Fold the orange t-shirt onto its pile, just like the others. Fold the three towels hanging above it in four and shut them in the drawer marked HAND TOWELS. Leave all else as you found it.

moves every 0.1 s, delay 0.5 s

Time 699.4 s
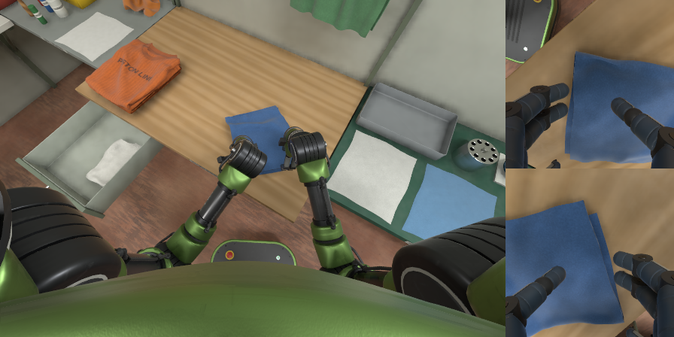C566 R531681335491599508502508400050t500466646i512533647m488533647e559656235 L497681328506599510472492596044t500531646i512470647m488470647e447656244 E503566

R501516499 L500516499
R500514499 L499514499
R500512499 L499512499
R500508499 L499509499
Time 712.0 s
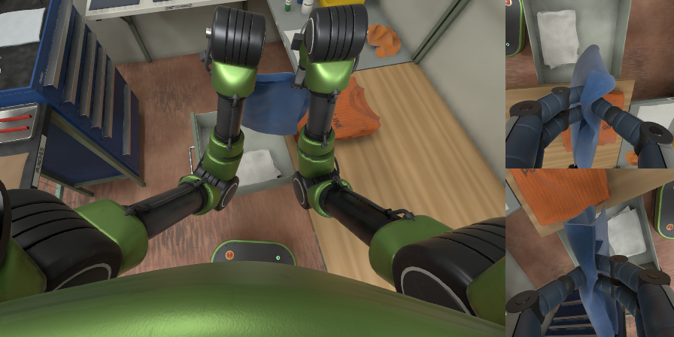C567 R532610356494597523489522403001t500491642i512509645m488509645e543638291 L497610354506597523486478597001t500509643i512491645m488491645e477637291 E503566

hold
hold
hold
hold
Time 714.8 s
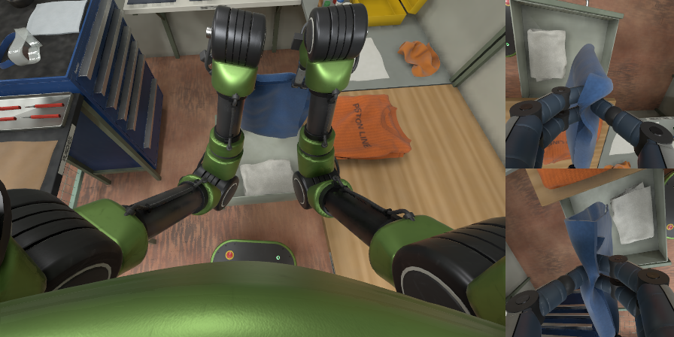C566 R532610357494597523489522403001t500491642i512509645m488509645e543638292 L497610354506597523486478597001t500509643i512491645m488491645e477637292 E503566

hold
hold
hold
hold
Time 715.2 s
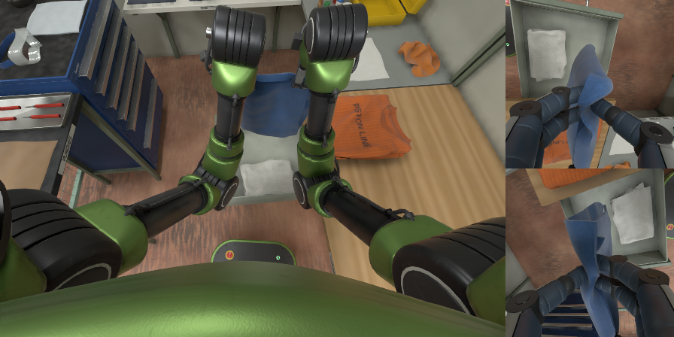C566 R532610357494597523489522403001t500491642i512509645m488509645e543638292 L497610354506597523486478597001t500509643i512491645m488491645e477637292 E503566

hold
hold
R500500499 L500500499
R500502499 L500502499
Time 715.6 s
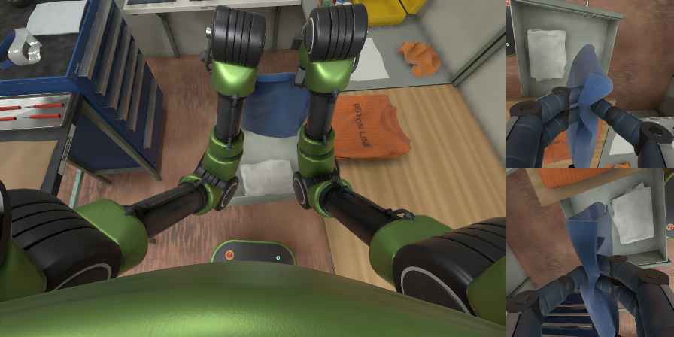C566 R532610357494597523489522403001t500491642i512509645m488509645e543638292 L497610354506597523486478597001t500509643i512491645m488491645e477637292 E503566

R500504499 L500504498
R499507498 L499507498
R499510498499500500500 L499510498
R499513499 L499513499499500500500
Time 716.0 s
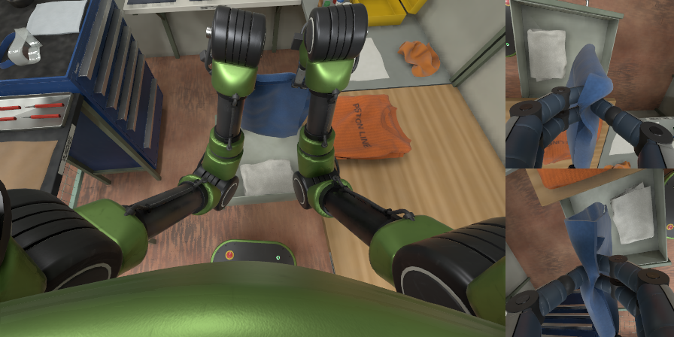C566 R532610357494597523489522403001t500491642i512509645m488509645e543638292 L497610354506597523486478597001t500509643i512491645m488491645e477637292 E503566

R499516499 L499516499
R500519499499499500500 L499520499498499500500
R500523499 L500523499
R500525499498500500500 L500525498498499500500
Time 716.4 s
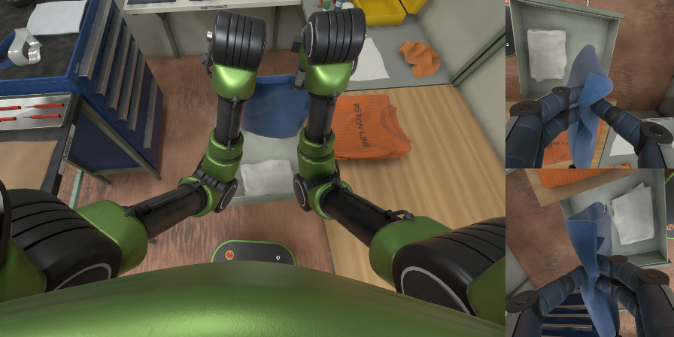C566 R532612357494597523489522403001t500491642i512509645m488509645e543639291 L497612354506597523486478597001t500509643i512491645m488491645e476638291 E503566

R499527499498500501500 L499527498
R499527499498500501500 L499528499498500499500
R499528499498500501500 L499528499498500499500
R500528499498500500500 L500528499498500499500
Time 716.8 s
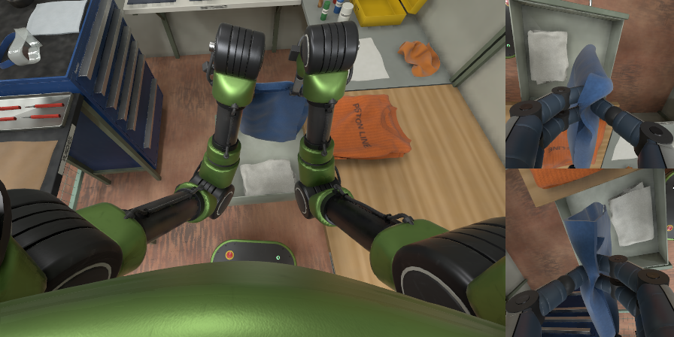C566 R532617357494597522489521403001t500491642i512509645m488509645e544642287 L497617354506597522486479597001t500509643i512491645m488491645e474641288 E503566

R500529500498499500500 L499529499498499500500
R500529500497499500500 L499529499498499500500
R499530500497500500500 L499530499497500499500
R500531499497500500500 L500531500496500499500
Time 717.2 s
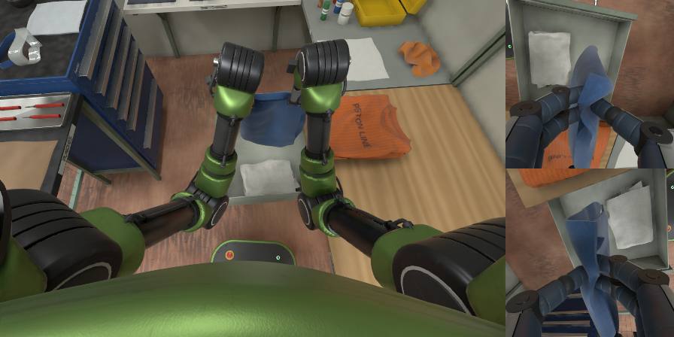C566 R532628357493598519489518402001t500491642i512509645m488509645e546646280 L497628354506598519486482597001t500509643i512491645m488491645e470645282 E503566

R500532499497500501500 L500532500496500499500
R500532500496500501500 L500532500496500499500
R500531500496500501500 L500531500497500499500
R500529500497500500500 L500530500497500500500
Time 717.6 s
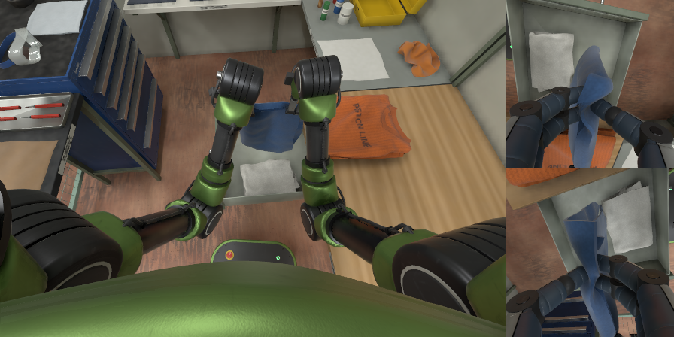C566 R532639357493599515489515402001t500491642i512509645m488509645e548649274 L497639354506598516485485598001t500509643i512491645m488491645e466648277 E503566

R500527501498500500500 L499527500
R500525501 L499525501499500500500
R499523505 L499523505
R499521510 L499521510
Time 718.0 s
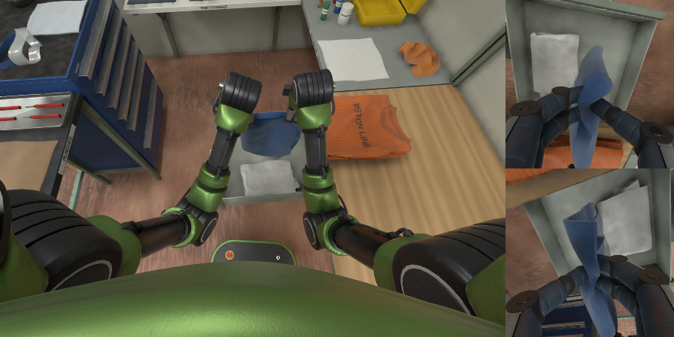C566 R532651357492599511489510401001t500491642i512509645m488510645e550651269 L497651354507599511485490598001t500509643i512491645m488491645e463650272 E503566

R499519515 L498519516
R498518519 L498518520
R498517522 L498517522
R498517523 L498516523
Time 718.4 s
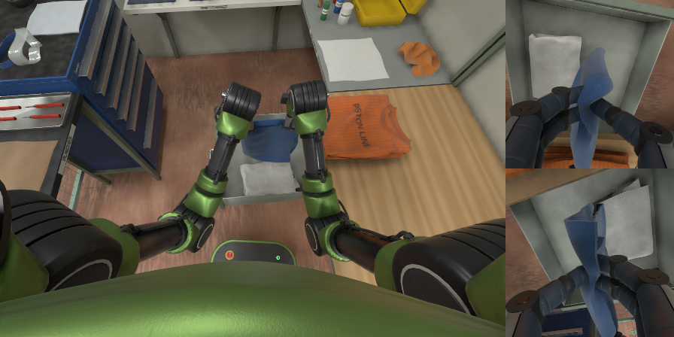C566 R532660358492599508489507401001t500492642i512509645m488510645e551652265 L497660355507599508485493599001t500509643i512491645m488491645e461652268 E503566

R498516523 L498516523
R498516523 L498516523
R498515524 L498516523
R498516524501500500500 L498516524
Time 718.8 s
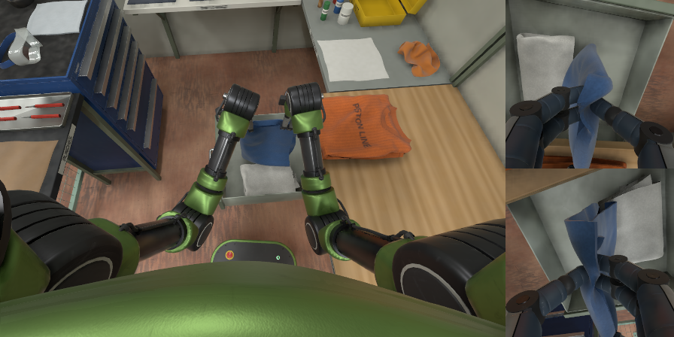C566 R531668364492599508489507401001t500492642i512509645m488510645e551652266 L496668361507599508485493599001t500509643i512491645m488491645e460652269 E503566

R498515525 L498516525
R498516525 L498515526502500500500
R498515525502500500500 L497515525
R498516524 L497515523
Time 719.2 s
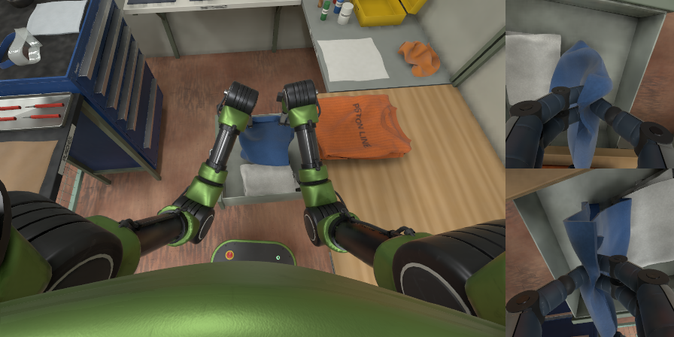C566 R531674372492599508489507401001t500492642i512509645m488510645e550650271 L496674370507599508485493599001t500509643i512491645m488491645e461650273 E503566

R498515521 L498516521
R498515519 L498516519502499500500
R498516517501500500500 L498516518
R498517517 L498516516
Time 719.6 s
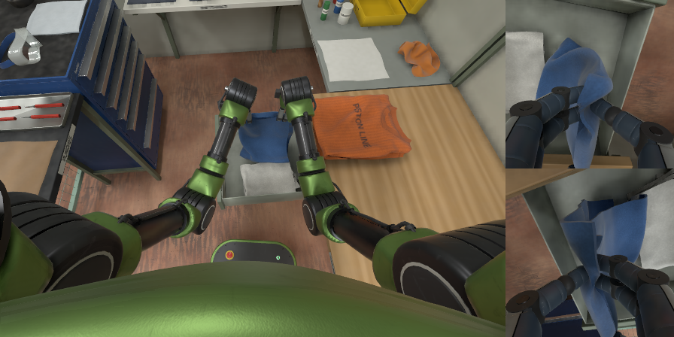C566 R530680381492599508489507401001t500492642i512509645m488510645e549648276 L495680379507599509485493599001t500509643i512491645m488491645e462648278 E503566

R499517515502500500500 L499516515501500500500
R499516515 L499517514
R499515512 L499515513
R499514511 L499514511501500500500
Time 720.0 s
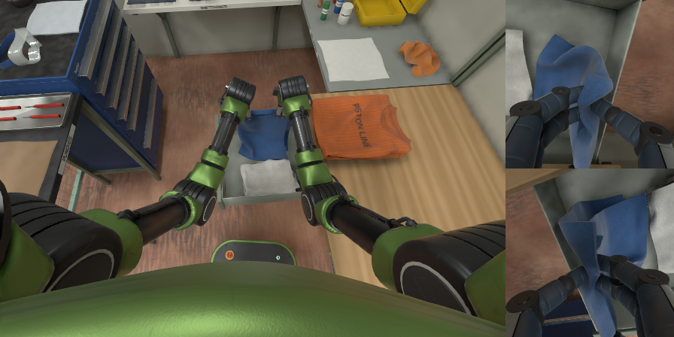C566 R529686389492599509489508401001t500492642i512509645m488510645e549645282 L494686387507599510485492598001t500509643i512491645m488491645e463646283 E503566

R499512508 L499512508
R499510506501500500500 L499510506
R499508505 L499509504501500500500
R499506504 L499506504
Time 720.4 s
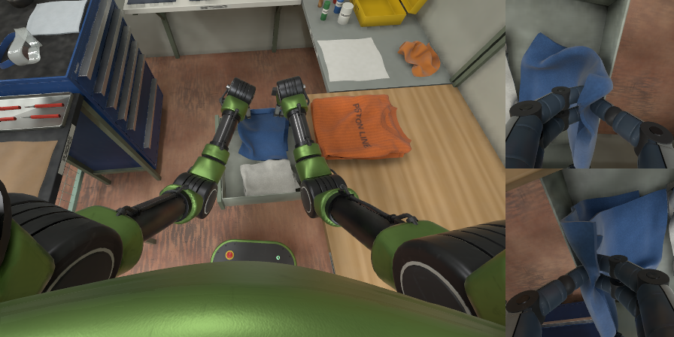C567 R529692395493599510489510401001t500492642i512509645m488510645e548642286 L494692393507599510485491598001t500509643i512491645m488491645e463644287 E503566

R500504502 L500504502
R500502500 L500502501
R500501499 L500501500
hold
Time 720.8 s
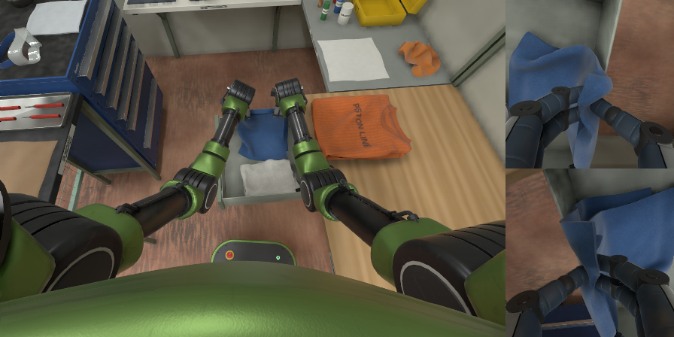C567 R528697399493599511489510401001t500491642i512509645m488510645e547640290 L494697396507599511485490598001t500509643i512491645m488491645e464642290 E503566

hold
hold
hold
R500499498 L500499498
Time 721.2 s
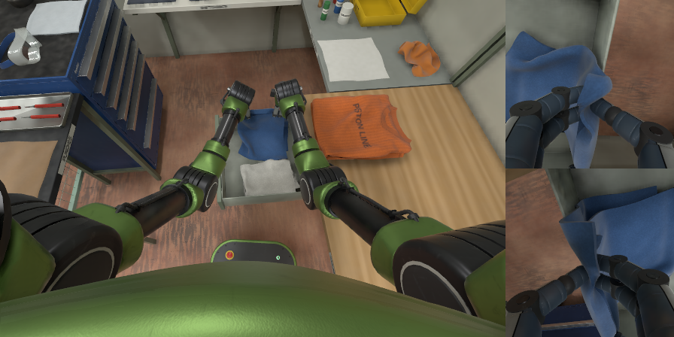C567 R528699400493599511489510401001t500491642i512509645m488510645e547639291 L494699397507599511485490598001t500509643i512491645m488491645e464642291 E503566

R500499497501500500500 L500499497501500500500
R501500494502500500500 L500500494502500500500
R501501490503500500500 L500501491503500500500
R501502487503500500500 L501502488503500500500
R500503485504500499500 L501503485504500501500
R501505482505500499500 L501504483505500501500
R501506479506500499500 L501507481506500501500
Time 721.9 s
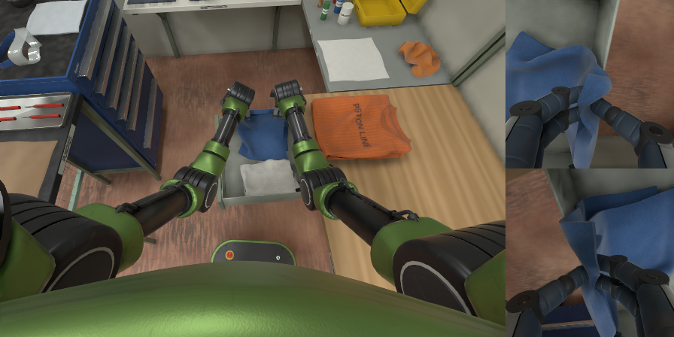C567 R528699399493599512489511401001t500491642i512509645m488510645e547640290 L494699396507599512485489598001t500509643i512491645m488491645e464642291 E503566

R502508477507500499500 L502508480507500501500
R502509476507500499500 L502509479507500501500
R502511476507500500500 L502510479507500501500
R502511477507500500500 L502512479507500501500
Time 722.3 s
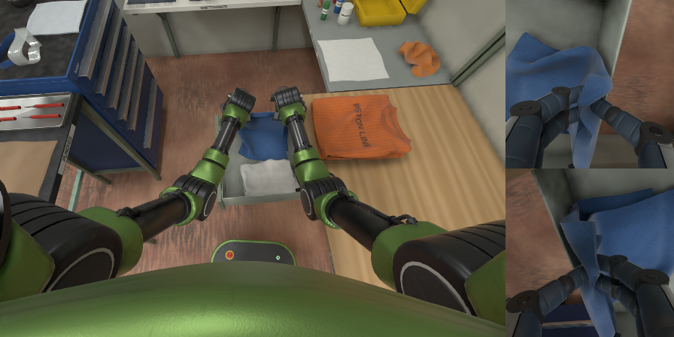C567 R528700395493598516489515402001t500491642i512509645m488510645e548643285 L494700393506598516485485598001t500509643i512491645m488491645e463645286 E503566

R501513477507500499500 L501513480508500501500
R501514477507500499500t500513494 L501514480508500501500
R501515477507500499500 L501515480507500501500
R502515478507500499500 L501516481507500501500
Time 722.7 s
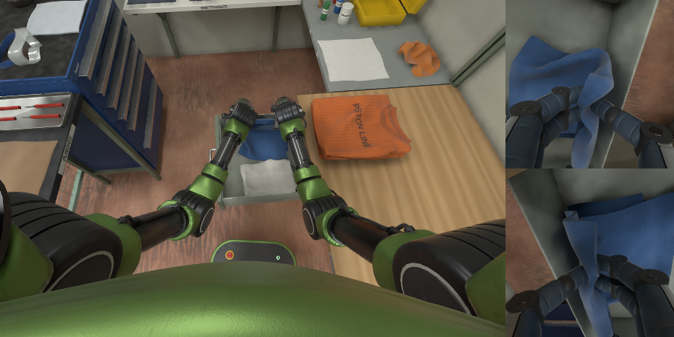C566 R529703388494597524489523403001t500491643i512509645m488509645e549649274 L494703386505597524486477596001t500509643i512491645m488491645e461649277 E503566

R502516479507499499500 L502516482507500501500
R501517479507499499500 L502517483507500501500
R501518480506500499500 L502518483506500501500
R501518481506500499500 L501517484506500501500
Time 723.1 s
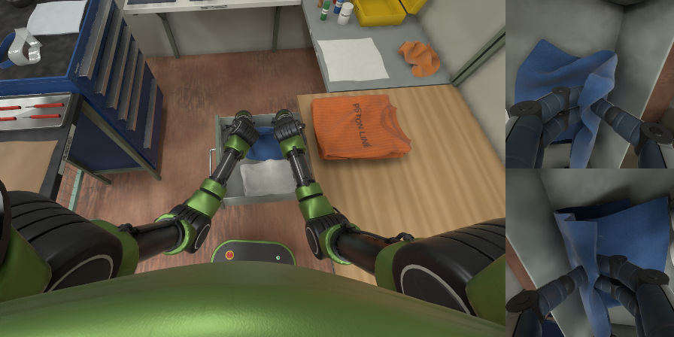C566 R530708380495595532489532406001t500491643i512509645m488509645e551653263 L495708379504594533486468594001t500509643i512491645m488491645e459652268 E503566

R501516483505500500500 L501516486505500500500
R501515485504500500500 L501514488504500500500
R500511489504500500500 L501512490503500500500
R500510491 L500509492503500500500
